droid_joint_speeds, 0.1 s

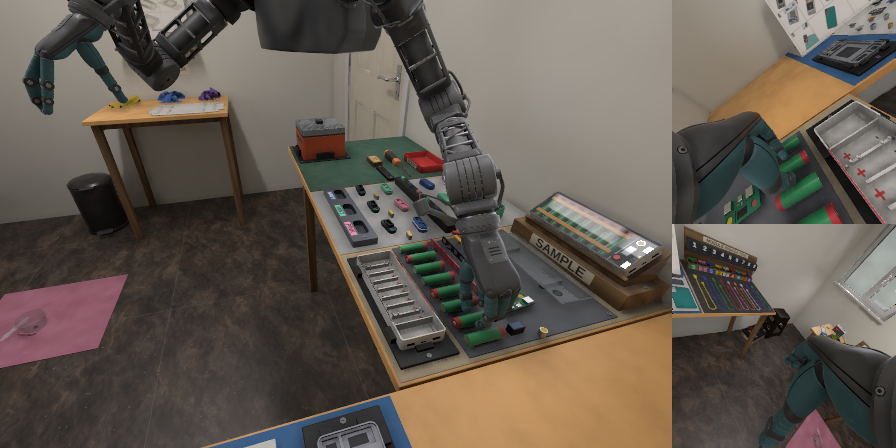R joints 49 18 -50 111 22 -104 54, 529 -36 313, 0 0 -100, 100 0 0, 96, tips 15 -12 123, 21 106 124, 4 106 125, -13 107 122. L joints -35 13 42 109 12 -56 32, 233 626 22, 0 0 -100, -52 -86 0, 10, tips 15 -29 124, 15 -65 125, 6 -43 75, -10 -40 66. Torso joints 456. Base. Camera 659 715 431, -61 -58 -53, -69 73 0

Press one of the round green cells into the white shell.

[0.00, 0.00, 0.00, 0.00, 0.00, 0.00, 0.00, 0.00, 0.000, 0.000, 0.000, 0.000, 0.000, 0.000, 0.000, 0.000, 0.000, 0.000, 0.000, 0.000, 0.00, -0.03, -0.02, -0.01, -0.03, 0.02, 0.00, 0.95, 0.000, 0.000, 0.000, 0.000, 0.000, 0.000, 0.000, 0.000, 0.000, 0.000, 0.000, 0.000, 0.000, 0.000, 0.000, 0.00]
